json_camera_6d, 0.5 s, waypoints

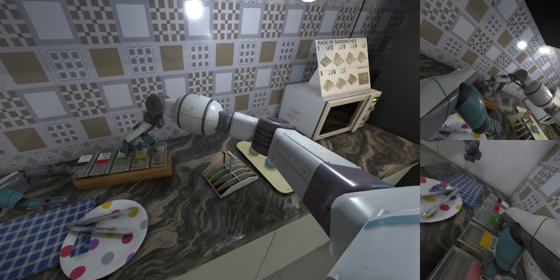R -309 67 767, 1 82 57, -98 12 -17, 30, tips 24 23 134, 25 93 135, 9 54 93. L -398 124 463, 88 4 47, 38 53 -76, 82, tips 21 -6 153, 29 -109 155, 6 -109 154. Base. Head -34 35. Camera 596, 0 -82 -57
{"right": {"position": [-0.309, 0.067, 0.767], "rotation": [0.209, 0.556, -0.804, -0.978, 0.124, -0.168], "gripper": 0.030, "thumb": [0.024, 0.023, 0.134], "index": [0.025, 0.093, 0.135], "middle": [0.009, 0.054, 0.093]}, "left": {"position": [-0.398, 0.124, 0.463], "rotation": [0.281, -0.850, -0.446, 0.384, 0.526, -0.759], "gripper": 0.082, "thumb": [0.021, -0.006, 0.153], "index": [0.029, -0.109, 0.155], "middle": [0.006, -0.109, 0.154]}, "base": [0.000, 0.000, 0.000], "head": [-0.598, 0.607]}

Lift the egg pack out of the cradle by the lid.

{"right": {"position": [-0.309, 0.071, 0.770], "rotation": [0.210, 0.555, -0.805, -0.978, 0.123, -0.170], "gripper": 0.023, "thumb": [0.024, 0.028, 0.134], "index": [0.025, 0.091, 0.135], "middle": [0.009, 0.054, 0.093]}, "left": {"position": [-0.398, 0.125, 0.463], "rotation": [0.280, -0.850, -0.446, 0.384, 0.525, -0.759], "gripper": 0.083, "thumb": [0.022, -0.007, 0.153], "index": [0.029, -0.109, 0.155], "middle": [0.006, -0.109, 0.154]}, "base": [0.000, 0.000, 0.000], "head": [-0.598, 0.607]}
